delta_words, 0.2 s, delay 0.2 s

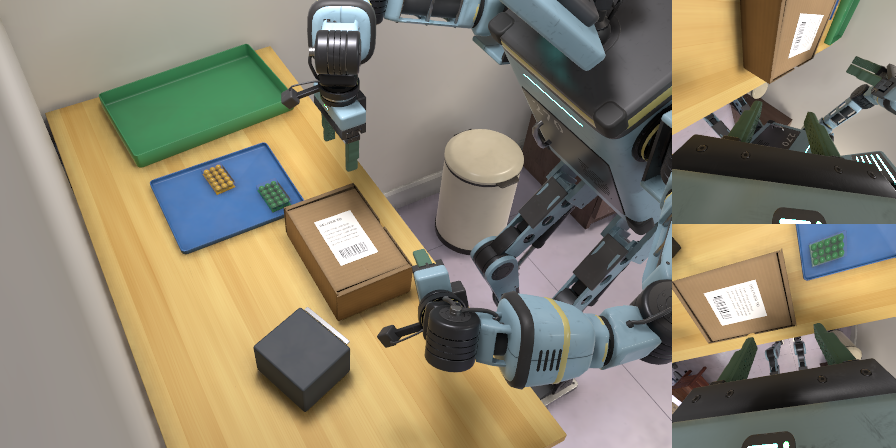R -3 884 956, 1 100 0, -44 1 90, 80. L 133 927 702, -7 48 88, -22 -86 45, 60. Base. Camera 1086, -1 75 66, 100 1 0

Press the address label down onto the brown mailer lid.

done
